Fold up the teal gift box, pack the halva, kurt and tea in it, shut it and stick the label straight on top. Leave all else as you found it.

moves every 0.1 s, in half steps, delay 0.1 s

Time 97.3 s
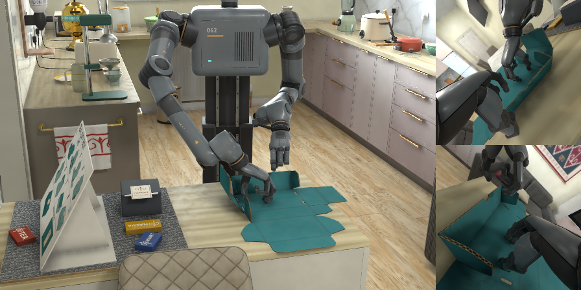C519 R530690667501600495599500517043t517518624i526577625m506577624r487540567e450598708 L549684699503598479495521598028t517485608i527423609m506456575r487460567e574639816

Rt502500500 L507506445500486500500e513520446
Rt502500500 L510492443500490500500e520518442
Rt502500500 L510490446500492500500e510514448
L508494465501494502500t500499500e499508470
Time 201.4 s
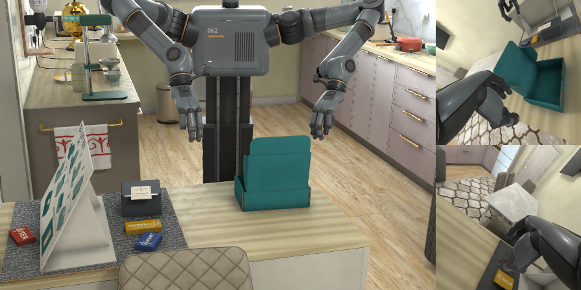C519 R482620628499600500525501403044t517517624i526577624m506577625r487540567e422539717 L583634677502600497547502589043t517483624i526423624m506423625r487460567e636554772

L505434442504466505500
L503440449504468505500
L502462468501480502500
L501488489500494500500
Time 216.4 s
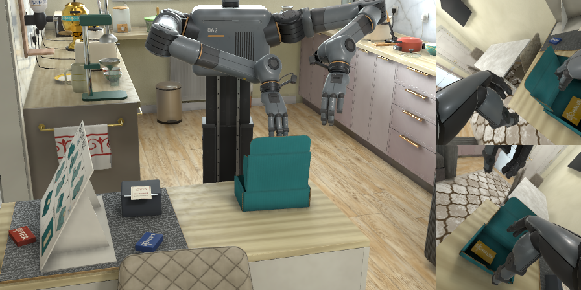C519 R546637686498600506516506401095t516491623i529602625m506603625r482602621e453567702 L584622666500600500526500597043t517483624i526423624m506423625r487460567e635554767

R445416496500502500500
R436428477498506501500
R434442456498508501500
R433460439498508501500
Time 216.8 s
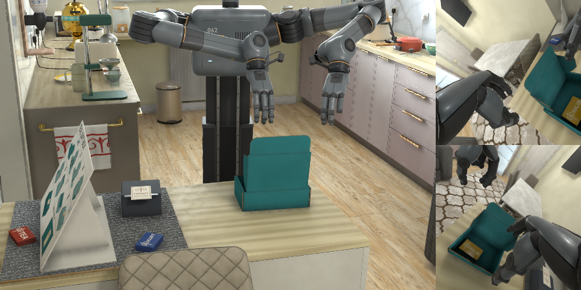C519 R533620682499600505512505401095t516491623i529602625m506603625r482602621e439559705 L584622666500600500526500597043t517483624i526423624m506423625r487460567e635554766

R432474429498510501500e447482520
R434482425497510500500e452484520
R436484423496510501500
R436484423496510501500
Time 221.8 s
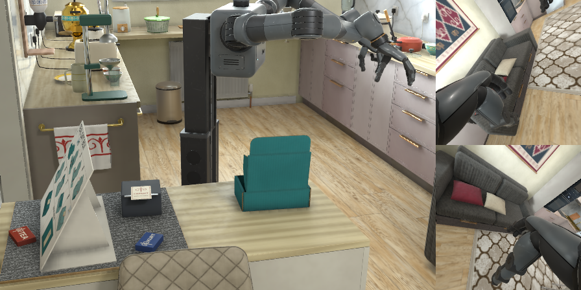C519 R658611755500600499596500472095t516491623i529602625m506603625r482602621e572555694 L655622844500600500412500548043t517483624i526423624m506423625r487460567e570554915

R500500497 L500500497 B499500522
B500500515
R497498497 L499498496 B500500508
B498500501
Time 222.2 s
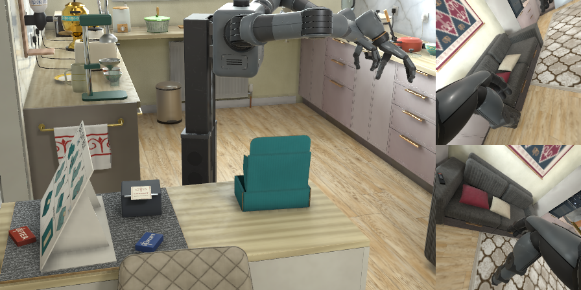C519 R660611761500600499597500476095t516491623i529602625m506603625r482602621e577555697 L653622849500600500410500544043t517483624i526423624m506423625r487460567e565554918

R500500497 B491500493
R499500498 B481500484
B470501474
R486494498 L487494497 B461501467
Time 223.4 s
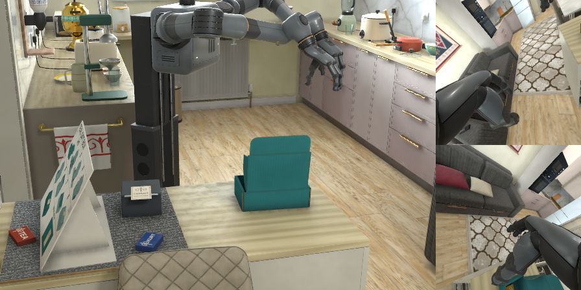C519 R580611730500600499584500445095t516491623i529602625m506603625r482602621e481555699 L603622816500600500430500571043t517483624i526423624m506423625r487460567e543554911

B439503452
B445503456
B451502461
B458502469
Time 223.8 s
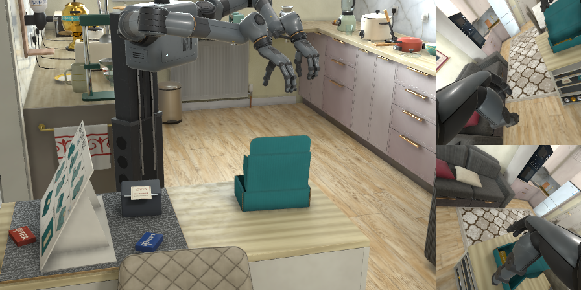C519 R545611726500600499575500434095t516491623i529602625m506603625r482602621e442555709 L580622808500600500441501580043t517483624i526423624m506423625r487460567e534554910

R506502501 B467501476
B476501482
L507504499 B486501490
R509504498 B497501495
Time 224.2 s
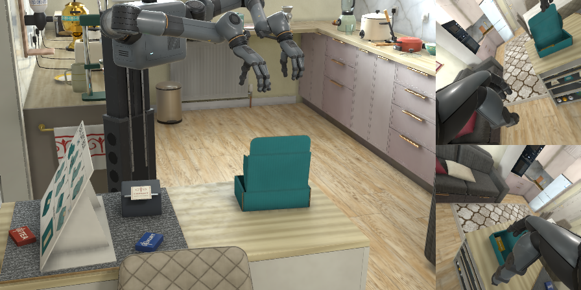C519 R529611727500600499571499429095t516491623i529602625m506603625r482602621e426555715 L569622807501600500445501584043t517483624i526423624m506423625r487460567e529554911

B508501491
B518500477
R504504492 B528500460
L501502489 B537499446
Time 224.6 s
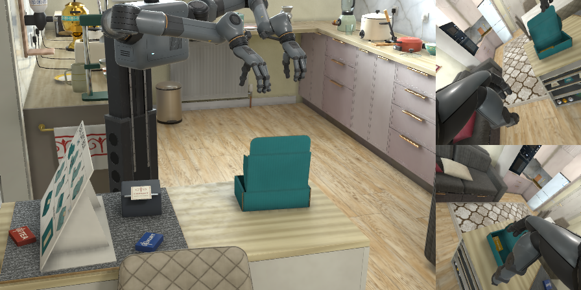C519 R529610715500600499566499425095t516491623i529602625m506603625r482602621e425555710 L574622791500600499451501587043t517483624i526423624m506423625r487460567e538554901

B546498437
R500504490 B552496429
R499504493 B556496425
R499502496500502500500 L499500496 B559495423
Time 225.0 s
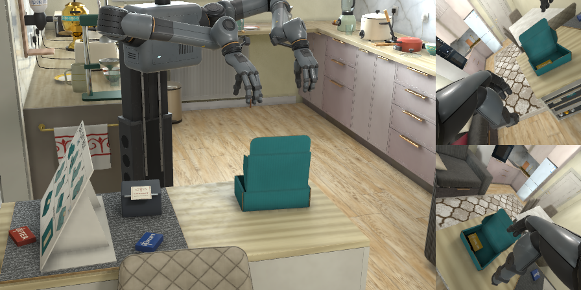C519 R519611682499600499551500414095t516491623i529602625m506603625r482602621e415555697 L577622749500600499468500595043t517483624i526423624m506423625r487460567e564554861

B560495424
B558495426
B554496433
B549496440
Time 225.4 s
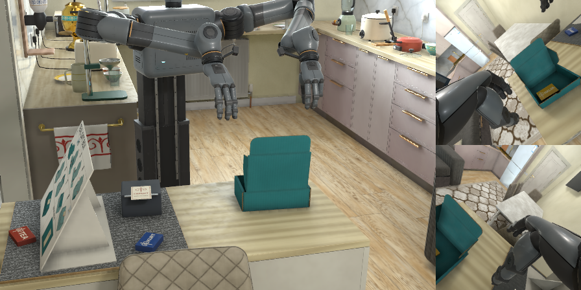C519 R497612641499600500527500404095t516491623i529602625m506603625r482602621e402555683 L570622692500600500492500600043t517483624i526423624m506423625r487460567e583554810

B542497449
R499496508 L499496508 B533497461
B522498475
L500496510 B511499489
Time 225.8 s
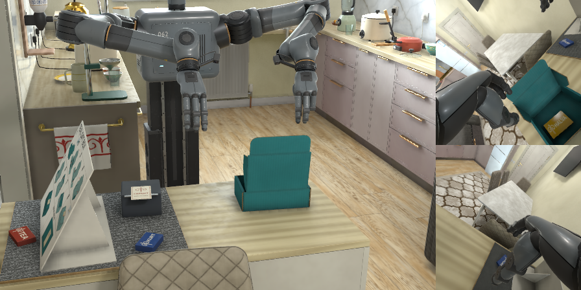C519 R483612625499600500516500401095t516491623i529602625m506603625r482602621e392555677 L562622667500600500504500600043t517483624i526423624m506423625r487460567e589554779

R504494512500498500500 L503496513
hold
hold
hold
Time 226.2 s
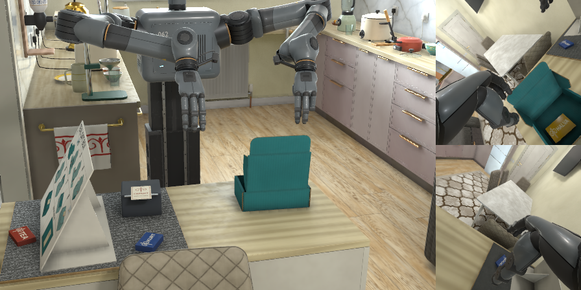C519 R485611628499600500518500402095t516491623i529602625m506603625r482602621e393555676 L563622670500600499503501600043t517483624i526423624m506423625r487460567e589554779

hold
R486536473501508502500 L528502506500508500500 B500500500
R476566458501516504500 L560500521500518500500
R474576454499518506500 L574500528500520500500
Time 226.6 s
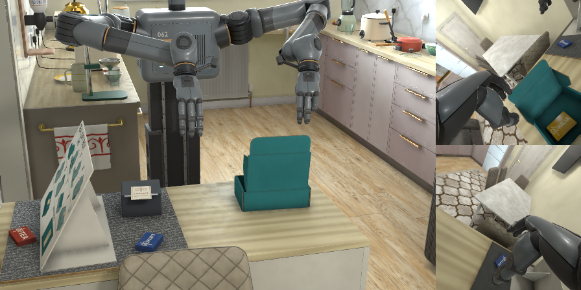C519 R482619622497600501512501401095t516491623i529602625m506603625r482602621e394559676 L569622671500600500510500600043t517483624i526423624m506423625r487460567e589553782

R474574454499518506500 L574500528502520499500
R471576451499520506500e522528492 L573502526502520499500
R470576450499520506500 L565500520502520499500
R469576448499518506500 L538500513502514499500
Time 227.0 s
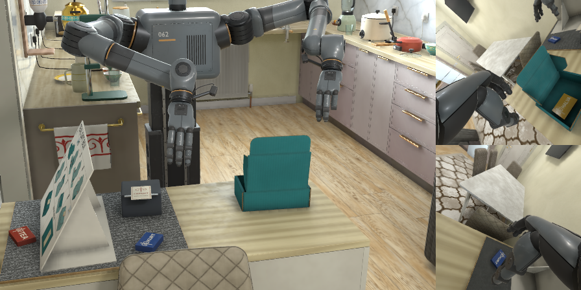C519 R476635611493600502497501400095t516491623i529602625m506603625r482602621e399566674 L585623677500600500524500597043t517483624i526423624m506423625r487460567e588551786

R470578450499518506500
R471576451499518506500 L501500502500500500500
R471574451499518506500 L500498500
R473574450498520507500e550544501
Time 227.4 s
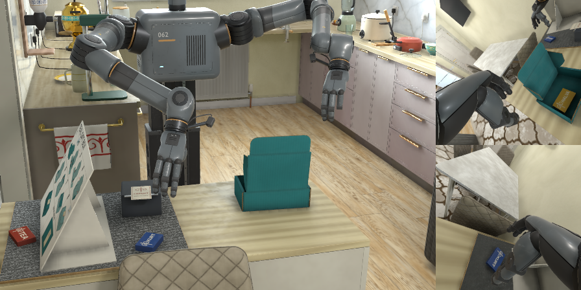C519 R468654599488599504481502402095t516491623i529602625m506603625r482602621e407576673 L586622678500600500527500596043t517483624i526423624m506423625r487460567e588551786

R476570455497518505500e549542504
R486544473498510501500
hold
R497498500498500501500
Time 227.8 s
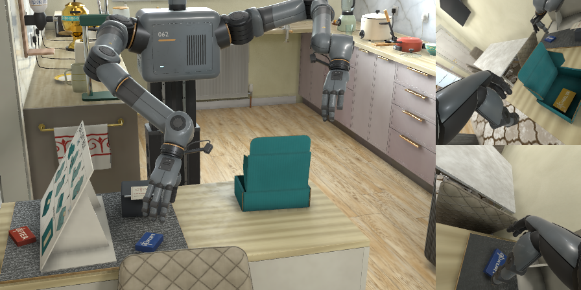C519 R465662594487599504475501403095t516491623i529602625m506603625r482602621e414583673 L586623677500600500527500596043t517483624i526423624m506423625r487460567e588551786

hold
hold
hold
R480530504500502500500t500499500i500502500m500502500r500502500
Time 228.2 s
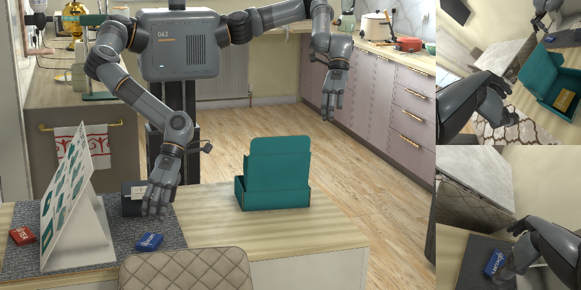C519 R465663594486599504475500403095t516491623i529602625m506603625r482602621e414583673 L586622677500600500527500596043t517483624i526423624m506423625r487460567e588551786

R459562507500504500500
R452572508
R460564504499502498500
R473558501e502526506
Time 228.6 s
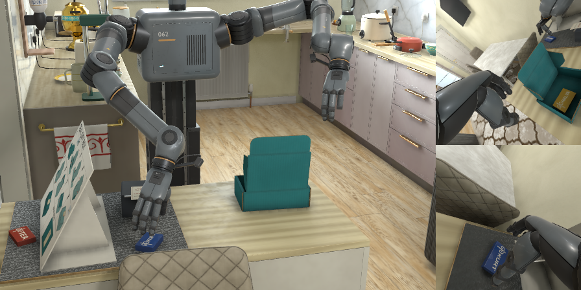C519 R455678595487599504472500404096t516490623i529602625m506605625r482604621e410590675 L586622677500600500527500596043t517483624i526423624m506423625r487460567e588551786

R487554500
R496552498500502500500
R498550501
R498530501500500500500
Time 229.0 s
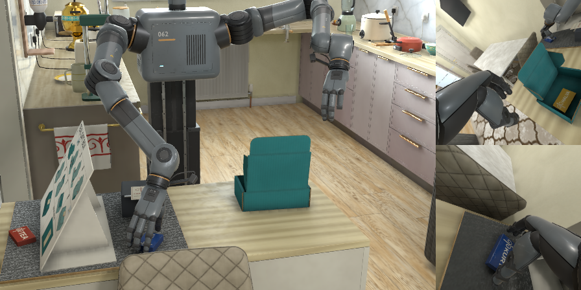C519 R454689595486599505472501404096t516490623i529602625m506605625r482604621e414596677 L586623677500600500527500596043t517483624i526423624m506423625r487460567e588551786

hold
Ri500502499
Ri500503499
hold
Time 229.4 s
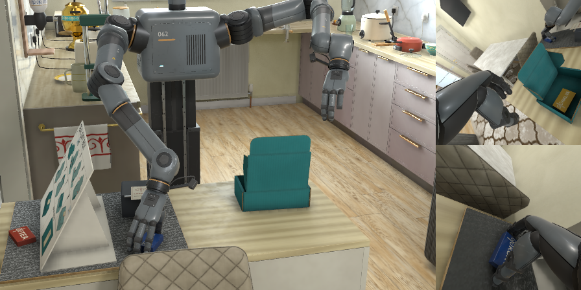C519 R454689595487599504472500404096t516490623i529602625m506605625r482604621e415597678 L586622678500600500527500596043t517483624i526423624m506423625r487460567e588551786

Ri500504499
Rt500505501i500496500m500496500r500495500
hold
Rt500506501i499494501m500496500r500495500
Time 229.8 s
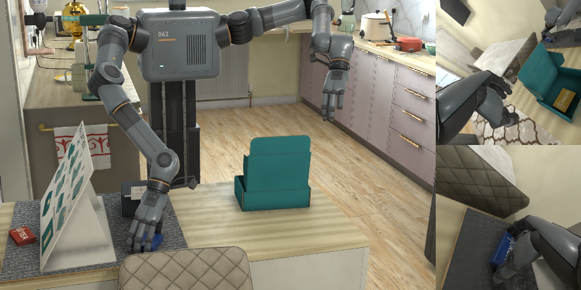C519 R454689595487599504472500404090t517494624i529601624m506601625r483600621e415597678 L586622678500600500527500596043t517483624i526423624m506423625r487460567e588551786

Rt500505500i499494500m500496500r500495500
Rt500504500i499493501m500496500r500495500
Rt500503500m500496500r500495500
Rt500504500i499493501m500495500r500495500
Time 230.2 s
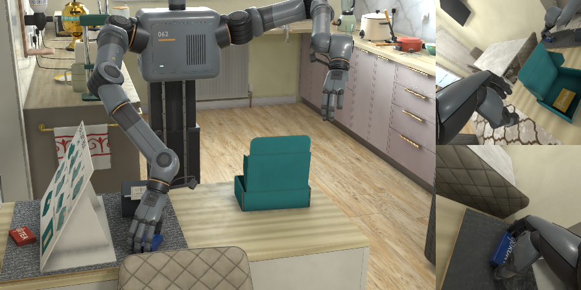C519 R454689595487599504472500404083t517499624i528598624m506597625r483595621e415597678 L586622677500600500527500596043t517483624i526423624m506423625r487460567e588551786

Rt500504500m500495500r500495500
Rt500504500m500495500r500495500
Rt500504500m500495500r500495500
Rt500499500i499494500m500495500r500501500
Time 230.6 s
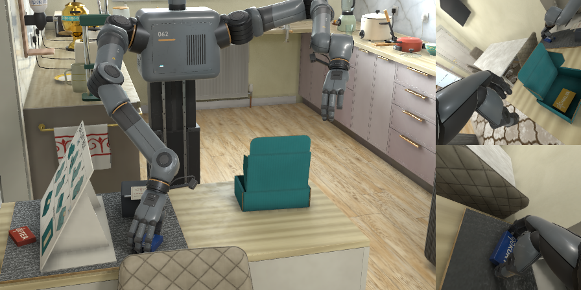C519 R454689595487599504472500404076t517502624i528596625m506592625r484590621e415597678 L586622677500600500527500596043t517483624i526423624m506423625r487460567e588551786

Rm500500499r500501500
Rm500501500
Ri499493500
hold
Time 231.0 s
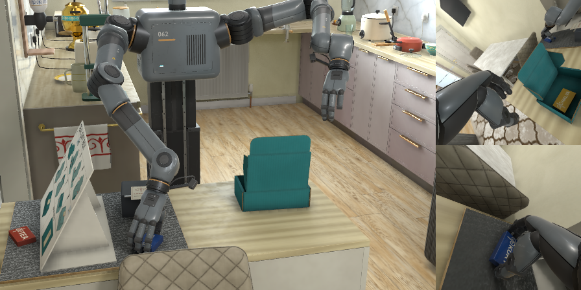C519 R454689595487599504472500404076t517500624i528592624m506592625r483591621e415597678 L586622678500600500527500596043t517483624i526423624m506423625r487460567e588551786

Ri499493501
Ri499492501
hold
Ri500499500
Rt500505501i500497501m500499500r500499500
Rt500509501i500495501m500498500
Rt500511501i499493501m500497500r500498500
Ri499492500
Rm500497500
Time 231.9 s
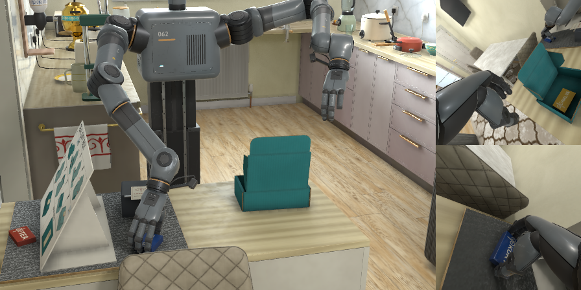C519 R454689595487599503472500404072t517503624i528591625m506591625r483591621e415597678 L586622678500600500527500596043t517483624i526423624m506423625r487460567e588551786

Rr500498500
hold
Rt501508500
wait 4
R520464512502496499500
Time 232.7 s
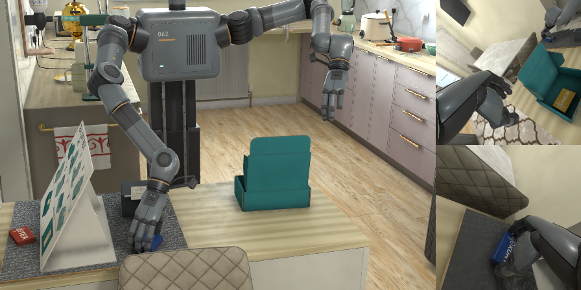C519 R454689595487599503472500404072t517503624i528591625m506591625r484590621e415597678 L586622678500600500527500596043t517483624i526423624m506423625r487460567e588551786

R543428525502490499500
R557418536500480500500t500510500i499492500m500497499r500498500e475442482
R567428551501472502500e482446487
R570438559501468502500e485456491
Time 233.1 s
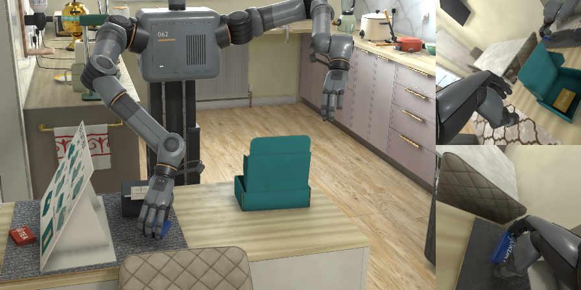C519 R466673603486599502485500401071t517502624i527590625m506590624r484590621e409586674 L586622677500600500527500596043t517483624i526423624m506423625r487460567e588551786

R570446562500466500500e489464493
R564454569502464499500e483468495
R554464580502462499500e482472497
R540474591500462500500
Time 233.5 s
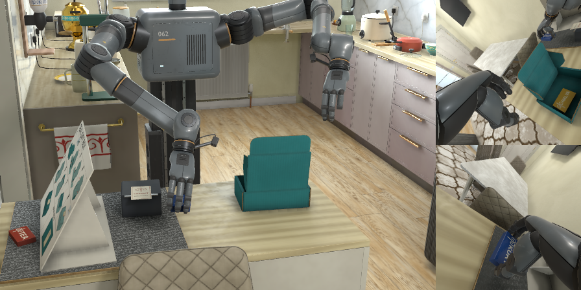C519 R480663618486599498513500401071t516502624i527590624m506590624r484589621e405579673 L586623677500600500527500596043t517483624i526423624m506423625r487460567e588551786

R528482601502464499500 L498498501
R519492606503464500500
R514498607501464502500e473488504
R511498606502464499500e480492504
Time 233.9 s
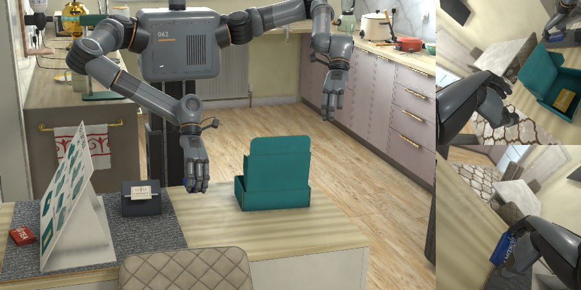C519 R485661638487599495537500407071t516502624i527590624m506590624r484589621e399576674 L586622678500600500527500596043t517483624i526423624m506423625r487460567e588551786

R513498608502464499500e478498505
R511498609502464499500e487498503
R513498608500464500500
R517498604501464502500
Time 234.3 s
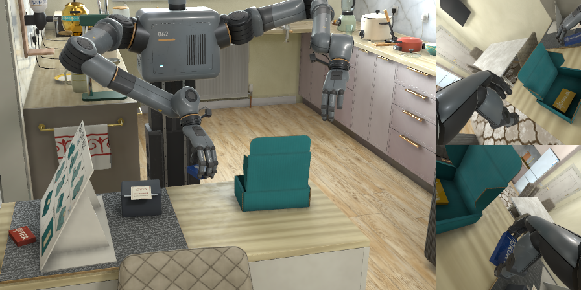C519 R489660665490599490564499423071t516502624i527590624m506590624r484589621e396576675 L586623678500600500527500596043t517483624i526423624m506423625r487460567e588551786

R526498600503464500500
R545498584502464499500e536508494
R565500568500464500500t502511501i500494501m500498501r500498500e561500489
R585502547501464502500
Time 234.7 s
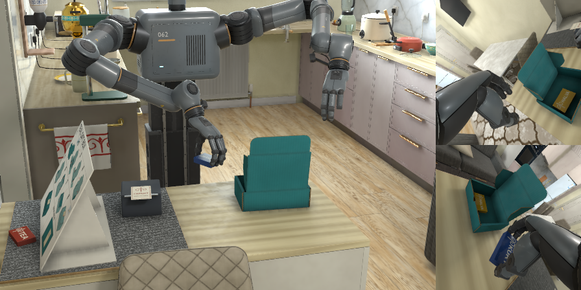C519 R497660682492599489581500441071t516502624i527590624m506590624r484589621e404578673 L586622678500600500527500596043t517483624i526423624m506423625r487460567e588551786

R598504532501466502500
R604504521502468499500e585502501
R605504513500470497500e587500507
R605502500499476498500e587500512
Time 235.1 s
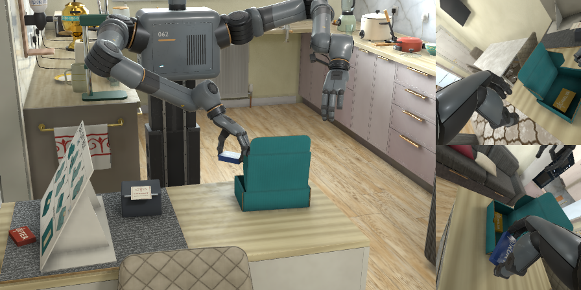C519 R522661689495599487594500466071t518502624i528590625m506590625r484589621e423578673 L586622677500600500527500596043t517483624i526423624m506423625r487460567e588550786

R604504486500482500500e583500517
R599504464502488499500e576500521
R587504448t500510500i500493500e566500521
R552502463
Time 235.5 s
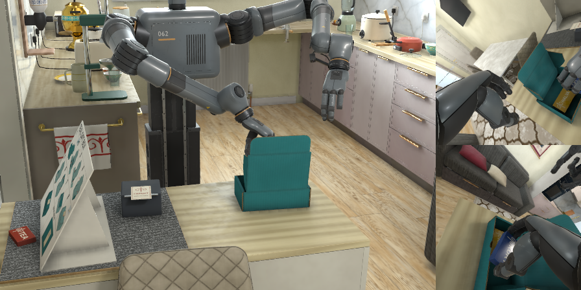C519 R541662684496599487597501476071t518502624i528590625m506590625r484589621e440578678 L586622678500600500527500596043t517483624i526423624m506423625r487460567e588551786

R516498485
hold
hold
R499500498499500498500
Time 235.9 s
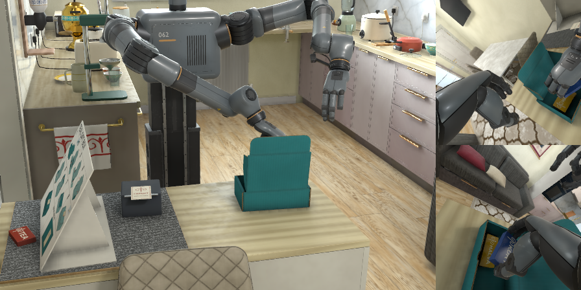C519 R545662681497599487597500476071t517502624i527590625m506590625r484589621e442578678 L586622678500600500527500596043t517483624i526423624m506423625r487460567e588551786

hold
R502514490
R504538473
R505552471
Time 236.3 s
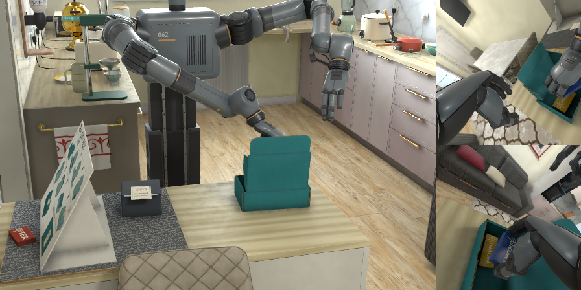C519 R546666678497599487597500476071t517502624i527590625m506590625r484589621e442581679 L586623678500600500527500596043t517483624i526423624m506423625r487460567e588551786

R502552483
R499550496
R500548500e508530514
R501546502
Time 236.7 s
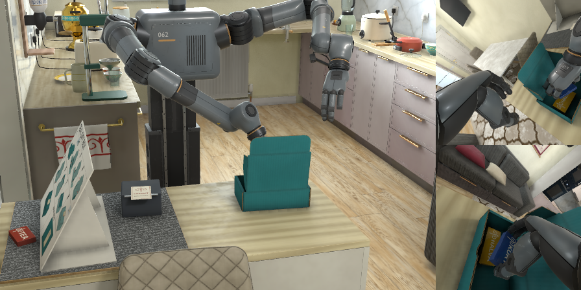C519 R546678676497599487597500476071t517502624i527590625m506590625r484589621e444589682 L586622677500600500527500596043t517483624i526423624m506423625r487460567e588551786

R500546500
R498538501
R500516500
R500502500
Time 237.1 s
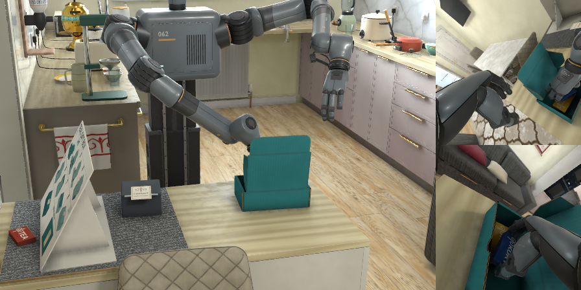C519 R546686676497599487597500476071t517502624i527590625m506590625r484589621e445594684 L586623677500600500527500596043t517483624i526423624m506423625r487460567e588551786

Rt499510500i500494500
hold
hold
hold
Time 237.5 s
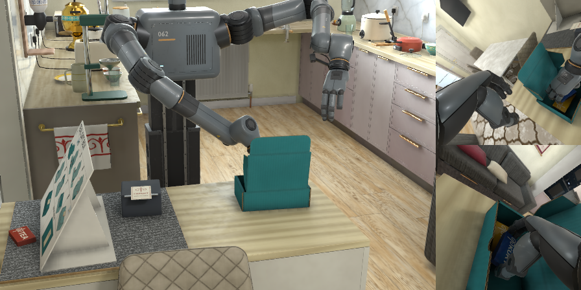C519 R546685676497599487597500476072t516502623i527590625m506590625r484589621e445594684 L586623678500600500527500596043t517483624i526423624m506423625r487460567e588551786

R499498498
hold
Rt501511501i500494500m500498499
hold
hold
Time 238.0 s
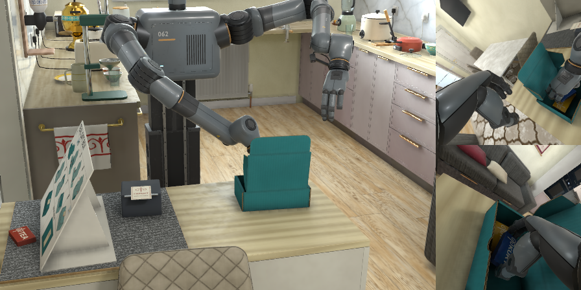C519 R546685675497599487597500476071t516502623i527590625m506590625r484589621e445594684 L586622677500600500527500596043t517483624i526423624m506423625r487460567e588551786

R500494500t501505500i500497500m500499500r500499500
R500486500t500500499i500500501m500500501r500500501
R500472500t500499500i500501500m500501501r500501500
R497458500t500499500i500501500m500502500r500502500
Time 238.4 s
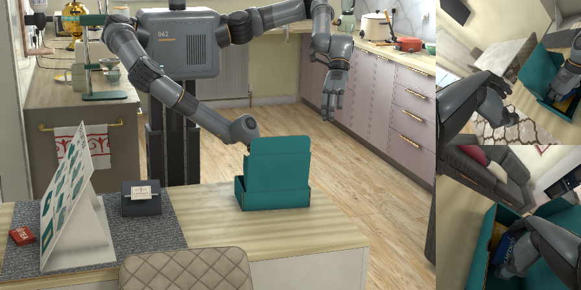C519 R546682675497599487597500476074t516500623i528591625m506591625r484590621e444592683 L586623677500600500527500596043t517483624i526423624m506423625r487460567e588551786

R497452500t500498501i500502500m500502500r500503499
R499452498t500498500i500503500m500503500r500503500e499458486
R500452500t500498500i500504500m500503500r500504500
R500456500i500502500
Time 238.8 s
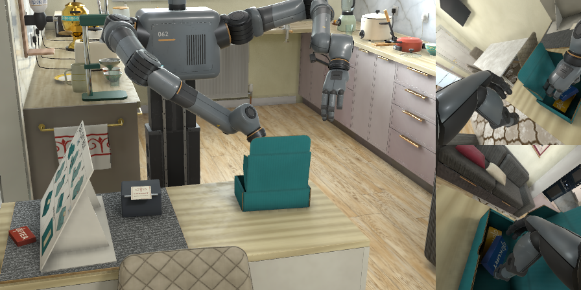C519 R546671675497599486597499476079t516498623i528594625m506594625r483593621e443584680 L586623678500600500527500596043t517483624i526423624m506423625r487460567e588551786

R500474500
Rt501500500
R498500501
hold
R498492501t500501500r500499500
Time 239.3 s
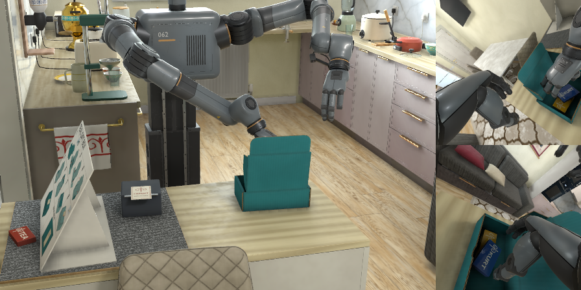C519 R546668676497599487597500476081t517498623i528595625m506595625r483595621e443581679 L586622677500600500527500596043t517483624i526423624m506423625r487460567e588551786

R498456510t500502500i500499500m500499500
R495418519
R489400524e484428487
R484400525e482420491 Le500498500
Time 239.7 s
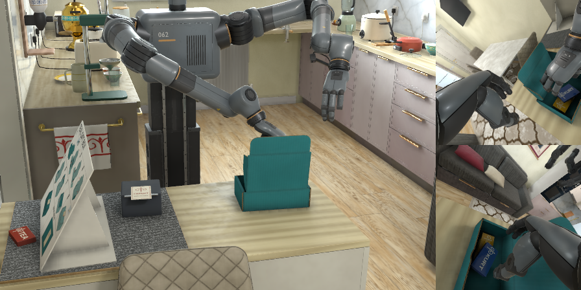C519 R545653679497599486597499476078t517500623i528594625m506594625r483594621e440571677 L586623677500600500527500596043t517483624i526423624m506423625r487460567e588551786

R478400523
R468402521
R459406515501502502500
R448412509501504502500
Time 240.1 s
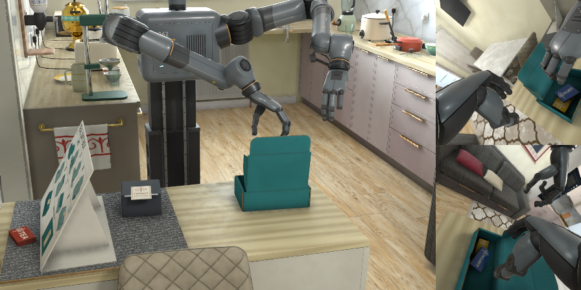C519 R538631684497599487597499475078t517500623i528594625m506594625r483594621e432556675 L586623678500600500527500596043t517483624i526423624m506423625r487460567e588551786

R435422496501508502500e433440500
R424436479503512500500e423448503
R417456461503518500500e413466503
R412476448504522499500e410484506
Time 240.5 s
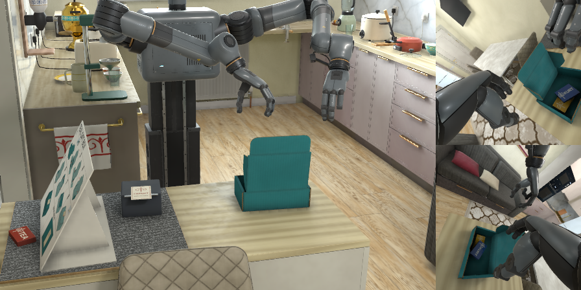C519 R522617680497599488594499467078t517500623i528594625m506594625r483594621e415546676 L586623678500600500527500596043t517483624i526423624m506423625r487460567e588551786

R413488439504524499500e409492509
R413494437504524499500e413496513
R414496438504524499500e417498518
R414496438502524499500e421500523
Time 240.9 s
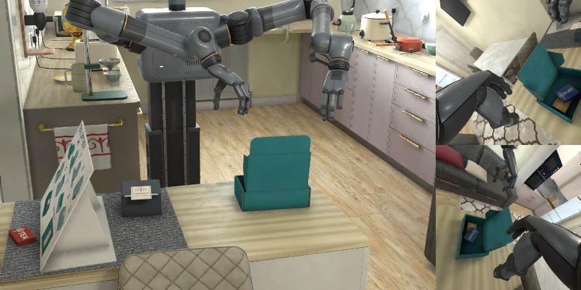C519 R505615668497600491588499452078t517500623i528594625m506594625r483594621e395545679 L586622677500600500527500596043t517483624i526423624m506423625r487460567e588551786

R415496440502524499500e425500527
R415496440504524499500e430500531
R416494437504524499500e435500534
R416494437502524499500e441500535
